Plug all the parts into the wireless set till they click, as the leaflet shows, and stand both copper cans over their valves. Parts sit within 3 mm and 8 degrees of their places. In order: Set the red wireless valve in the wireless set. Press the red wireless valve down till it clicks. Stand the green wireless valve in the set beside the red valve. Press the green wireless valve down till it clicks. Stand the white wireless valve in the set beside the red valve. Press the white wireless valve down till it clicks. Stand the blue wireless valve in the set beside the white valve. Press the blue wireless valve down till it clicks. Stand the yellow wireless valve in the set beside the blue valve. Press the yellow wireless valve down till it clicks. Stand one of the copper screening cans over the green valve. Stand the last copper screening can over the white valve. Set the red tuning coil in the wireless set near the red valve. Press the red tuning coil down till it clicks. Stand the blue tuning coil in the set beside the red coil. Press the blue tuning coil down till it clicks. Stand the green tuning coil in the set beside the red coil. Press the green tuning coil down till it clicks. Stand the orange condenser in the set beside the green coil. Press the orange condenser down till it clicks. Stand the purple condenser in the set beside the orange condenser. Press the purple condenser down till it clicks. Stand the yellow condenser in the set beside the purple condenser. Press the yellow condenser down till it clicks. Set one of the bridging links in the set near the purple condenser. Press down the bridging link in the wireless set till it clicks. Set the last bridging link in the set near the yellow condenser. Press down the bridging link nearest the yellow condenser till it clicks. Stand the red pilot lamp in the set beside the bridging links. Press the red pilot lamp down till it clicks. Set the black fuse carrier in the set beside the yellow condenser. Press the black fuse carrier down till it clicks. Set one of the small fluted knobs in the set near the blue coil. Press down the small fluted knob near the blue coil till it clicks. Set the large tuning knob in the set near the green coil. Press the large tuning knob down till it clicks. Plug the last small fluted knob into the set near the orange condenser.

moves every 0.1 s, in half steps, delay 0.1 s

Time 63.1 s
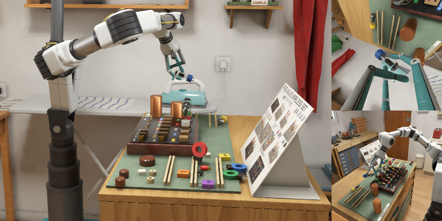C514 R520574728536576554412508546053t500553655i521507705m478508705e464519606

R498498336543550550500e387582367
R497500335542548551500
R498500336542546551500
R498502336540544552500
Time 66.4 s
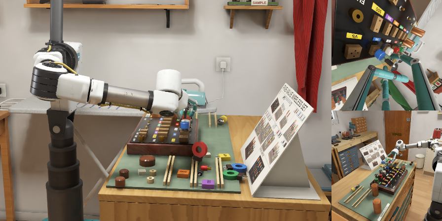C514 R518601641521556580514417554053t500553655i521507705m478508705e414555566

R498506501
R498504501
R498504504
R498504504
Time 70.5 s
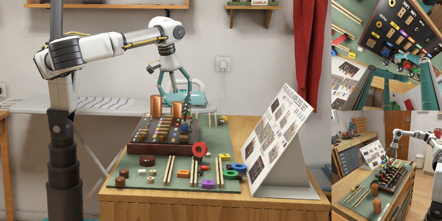C514 R512589640521596519497481598067t500553655i529516700m471516699e428535573

hold
hold
hold
hold
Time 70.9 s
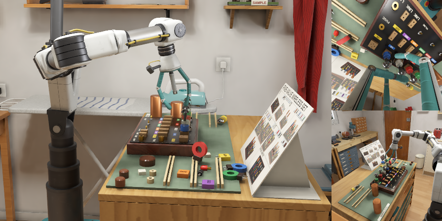C514 R512591640520597513496488599067t500553655i529516700m471516699e430534574

R498504504
R495510504
R495512504
R497512502
R498510504
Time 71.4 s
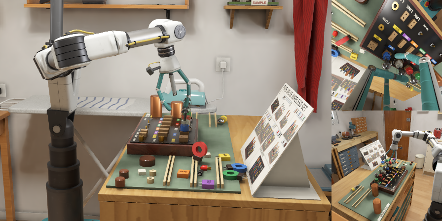C514 R512593640520597513496488599067t500553655i529516700m471516699e430535574

R500512503
R500512503
R498516501m501501501
R498520501m502501502
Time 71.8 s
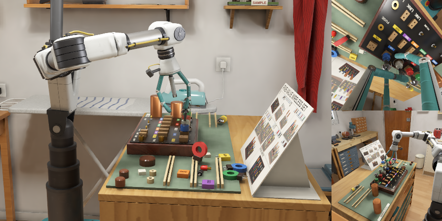C514 R512594640521597513496487599067t500553655i529516700m470516699e430535574

R498522501m503502503
R497526500m505500503
R497530500m508498503
Rm512496503
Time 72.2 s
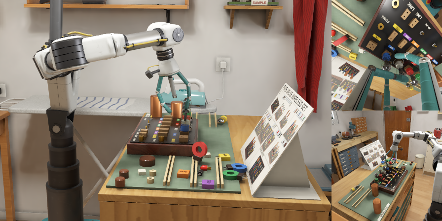C514 R512595640523596514495487599070t500553655i529516700m468519700e429536573

Rm516493501
Rm521489498
Rm525486495
Rm525485493
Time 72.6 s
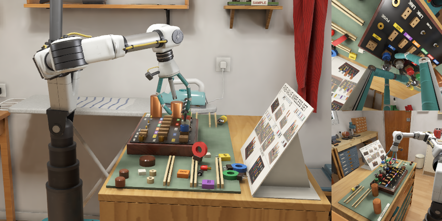C514 R512596640524596515495486599071t500553655i529516700m467520702e429537573

Rm525485493
R490510497m525484493
R490492497m528483492
R490464497
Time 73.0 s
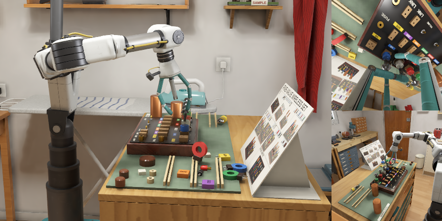C514 R513596641523596515495486599069t500553655i529516700m468518700e429537573

R490430497499502508500m528484492
R492408499502504506500e505466511
R500402507505504504500m490507504
R513422525506504505500m479512507
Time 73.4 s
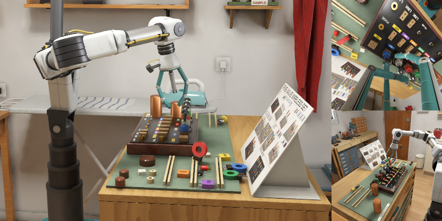C514 R512588640520597514497486599048t500553655i529516700m495502692e430534574

R530446548507506507500m479513506
R548466574510508507500m487507503
R567480600513510508500
R580486618516512508500
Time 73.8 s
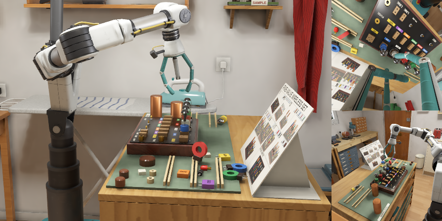C514 R516578646518597518500482598065t500553655i529516700m474515699e437528579

R585490628518514512500m499501500e599484579
R589494633521514512500e600490588
R590496635521516512500
R591500634521516512500
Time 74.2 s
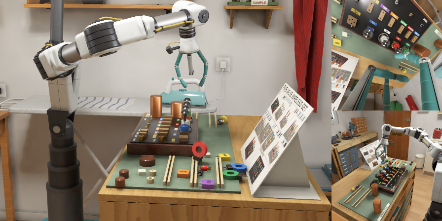C514 R529576665513596526508473596067t500553655i529516700m471517700e453525592

R591502634521516515500
R590508632521516515500
R589514633521516515500
R588524632521516515500
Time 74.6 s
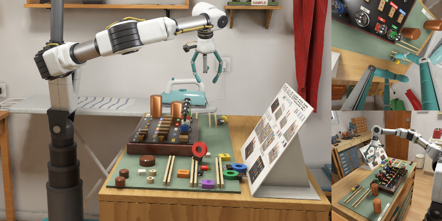C514 R544577687507593536519464591067t500553655i529516700m471517700e469526609

R585536628521514515500
R575554614518514514500
R559570593514512512500
R540590562513512511500
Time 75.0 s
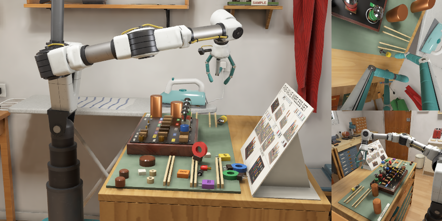C514 R558582708502589545530457585067t500553655i529516700m471517700e481533630

R523610535513510511500
R510626517513510511500
R501630509511508509500
R498616511509506509500
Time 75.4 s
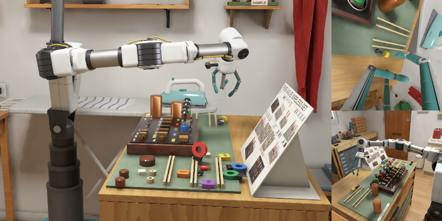C514 R563598716498586551538453580067t500553655i529516700m471517700e485545638

R497592512
R498562514
R497534510
R496512505500502500500
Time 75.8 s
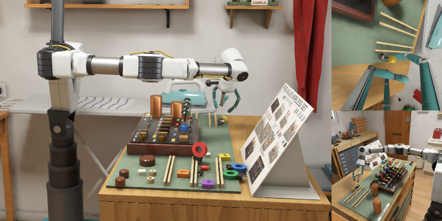C514 R563615718496584555542452577067t500553655i529516700m471517700e486555638

hold
hold
hold
R497504507
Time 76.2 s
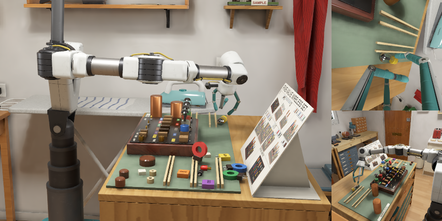C514 R563617719497584555543452576067t500553655i529516700m471517700e486556638

R499512508
R499524513
R498534514
R497540517
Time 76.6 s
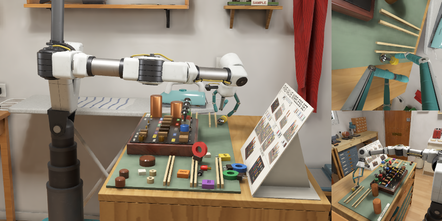C514 R564619720496584555543452576067t500553655i529516700m471517700e486557639

R496540515
R497536512
R497526510
R496516508
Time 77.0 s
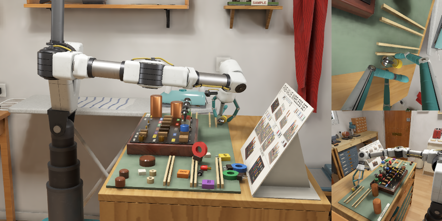C514 R563626722496584555543452576067t500553655i529516700m471517700e486561640

R496506505
hold
hold
Ri488494500m510494500
Ri483491501m516490501
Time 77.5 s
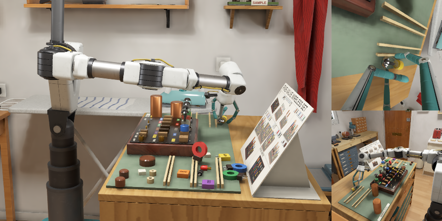C514 R563627722497584555543452576067t500553655i529516700m471517700e486562641

Ri483491501m517490501
Ri483491500m517491500
Ri479490497m521491497
Ri478491496m523491496
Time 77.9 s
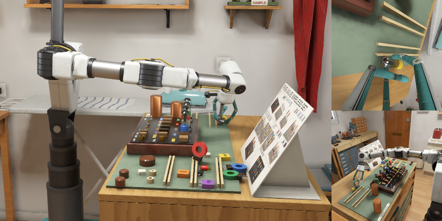C514 R564626722497583555543451576055t500553655i521510704m478511704e486562641

hold
Ri478493495
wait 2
R496488501497498500500
R496464501499494496500
R498428501501482487500
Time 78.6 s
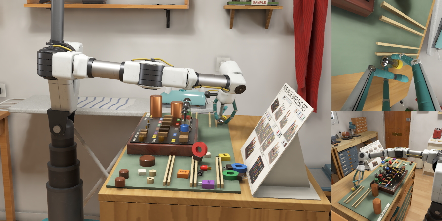C514 R564626722497583555543451576054t500553655i521509705m478510705e486561641

R502390499504470475500
R505360496506456461500
R506348495508448453500
R502350489508442450500
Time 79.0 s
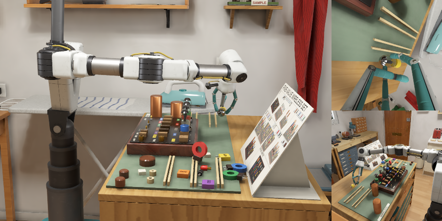C514 R564612722499583556526446580052t500553655i521506705m478506705e486555639

R495362476507442448500
R482380444506438444500
R468398412507434438500e458470394
R453418381506428429500e445488365
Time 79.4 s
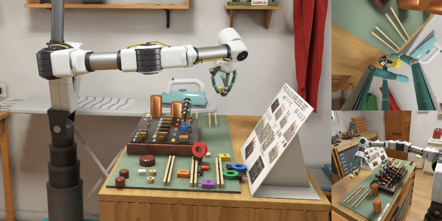C514 R565589718504580560483442579052t500553655i521506705m478506705e484546633

R443436363504422423500
R436452354501418416500
R431464350500418411500
R427470348498418408500
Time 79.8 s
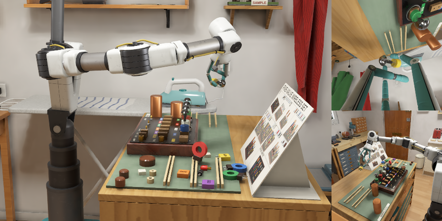C514 R557577698511576565431459560052t500553655i521506705m478506705e474545609

R423476349494418406500
R420480351491420405500
R416484353488424405500
R415488354488428408500
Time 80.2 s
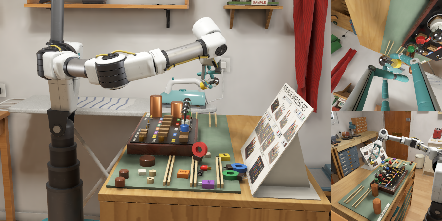C514 R546573673519570569402505521052t500553655i521506705m478506705e456552588

R412492354486432409500e363534416
R410496355486436412500
R411502357484440416500
R416510366485448425500
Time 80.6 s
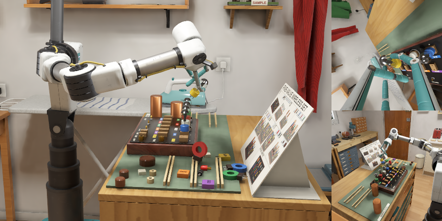C514 R533572649526563573417553483052t500553655i521506705m478506705e434558573

R423520380486454433500
R439536408487464445500
R454552440489470454500
R471578469490474458500
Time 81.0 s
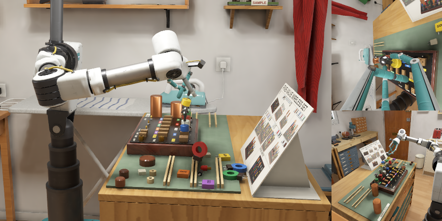C514 R521574629530558576451577460052t500553655i521506705m478506705e414560566

R482596488489476461500
R489594498493482470500
R492578503
R495548504497496492500
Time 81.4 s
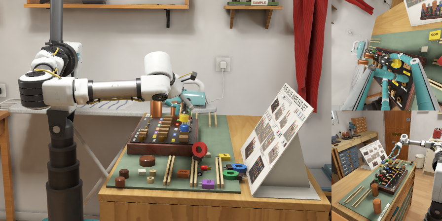C514 R517588625532556577474583451052t500553655i521506705m478506705e405562565

hold
R497506502499500498500
R498500501
hold
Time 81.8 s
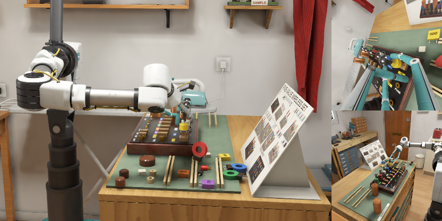C514 R517594625533555577478583449052t500553655i521506705m478506705e403562565

hold
R498498501
R496502498499498498500
R498504497
R496506498499498498500
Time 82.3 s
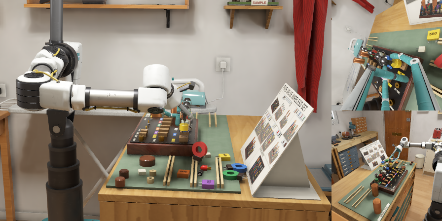C514 R517595624533555577478584449052t500553655i521506705m478506705e403562565

R498506501
R497506502
R497506502
R497506502
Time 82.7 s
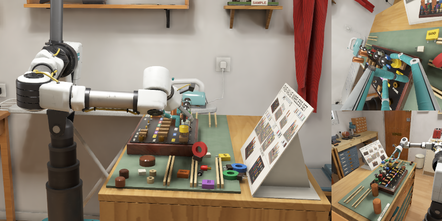C514 R516596624533555577479583449052t500553655i521506705m478506705e403563565

R498506504
R500506503
R500506503
R500506503
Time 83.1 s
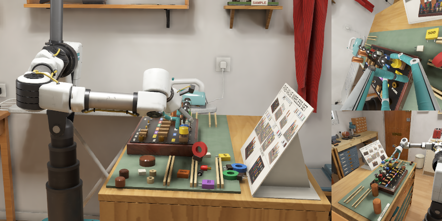C514 R516598624532555577479583449052t500553655i521506705m478506705e403563565

R497504502
R497504502
R497506502
R498506504
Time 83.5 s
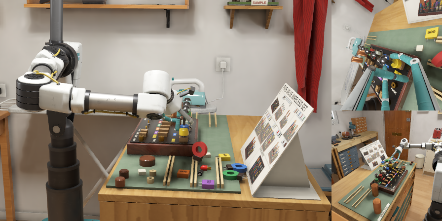C514 R516599624532555577479583449052t500553655i521506705m478506705e403563565

R500506503
R500506503
R498506501
R497508502
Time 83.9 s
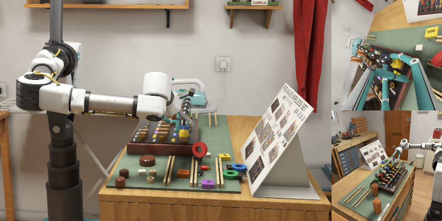C514 R517600624532555577479583449052t500553655i521506705m478506705e403563565

hold
R498506504
R500498503
hold
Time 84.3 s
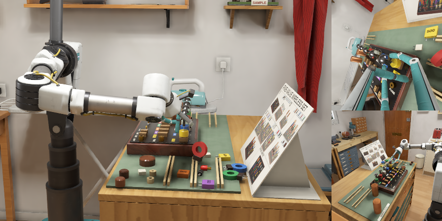C514 R516601624533555577480584449051t500553655i521503704m478503704e403564565

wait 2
R498498504
hold
Ri486500497m513500497
Ri516509500m486508500
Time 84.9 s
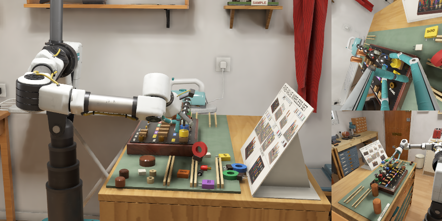C514 R516601624533555577479583449052t500553655i521503704m478503704e403564565

Ri519511500m480511500
Ri520511500m479512500
Ri506506498m495506498
Ri494502497m508502497
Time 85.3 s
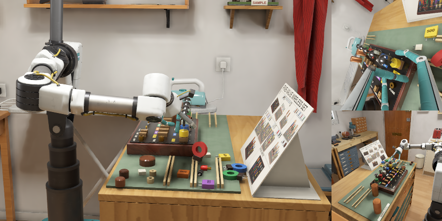C514 R516601624532555577479583449080t500553655i540514704m459515704e403564565

Ri490501497m511500497
Ri493501497m507501497
Ri496501498m504501498
hold
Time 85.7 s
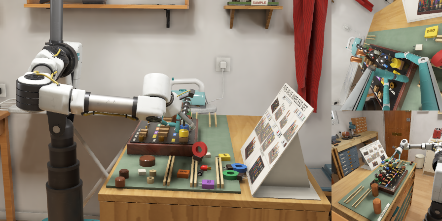C514 R516601624532555577479583449068t500553655i530516700m470516700e403564565

hold
R498484501494500499500
R496472501487500502500
R494458505471498504500
R492454513454498508500
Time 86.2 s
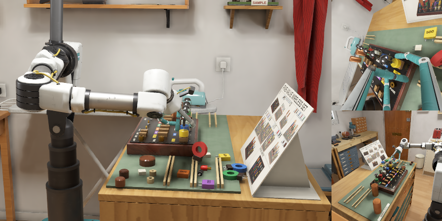C514 R516599623532558575479581446067t500553655i529517700m471516700e403563565

R492452523438498510500
R492452530426498514500
R491454536420496516500
R494456539418496517500
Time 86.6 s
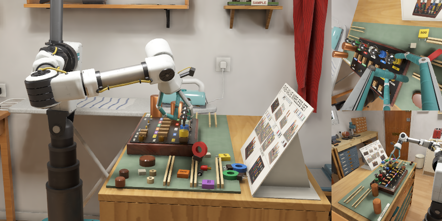C514 R514594626526581552476558422067t500553655i529517700m471516700e411561566

R495460541420496518500
R492464540425496519500e631448556
R489470540434496518500e610444554
R489478535446496514500e584440548
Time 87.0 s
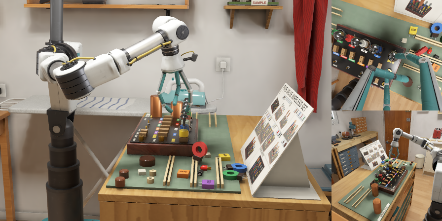C514 R513589629516598514475518405067t500553655i529517700m471516700e433555573

R490498524461498511500e551448533
R493514515476498508500e522462516
R495516506486498505500
hold
